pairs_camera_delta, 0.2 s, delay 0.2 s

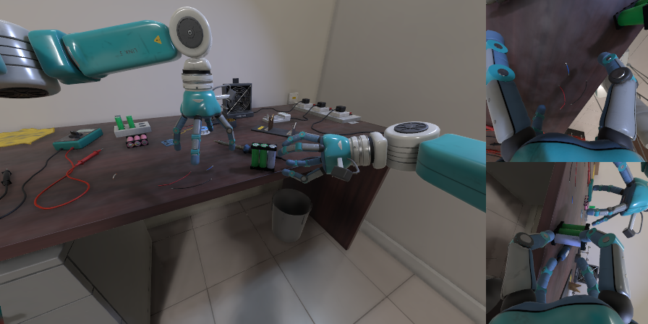R 106 -10 397, -87 8 48, 8 -94 32, 54, tips 0 -34 123, 33 0 123, 0 33 123, -33 0 123. L -92 -39 403, -1 87 49, 100 0 2, 115, tips 0 64 124, 95 0 109, 0 -65 124, -96 0 108. Camera 991, 0 -87 -49

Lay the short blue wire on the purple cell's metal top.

R: position x=-27 y=-2 z=+15 rotation rx=+0.1 ry=+0.0 rz=-0.1 grip=+1 thumb thumb_x=+0 thumb_y=+0 thumb_z=+0 index index_x=+1 index_y=+0 index_z=+0 middle middle_x=+0 middle_y=+1 middle_z=+0 ring ring_x=-1 ring_y=+0 ring_z=+0 | L: position x=+1 y=+6 z=+4 grip=-25 thumb thumb_x=+0 thumb_y=-9 thumb_z=+0 index index_x=+1 index_y=+0 index_z=-1 middle middle_x=+0 middle_y=+15 middle_z=-1 ring ring_x=+0 ring_y=+0 ring_z=+0
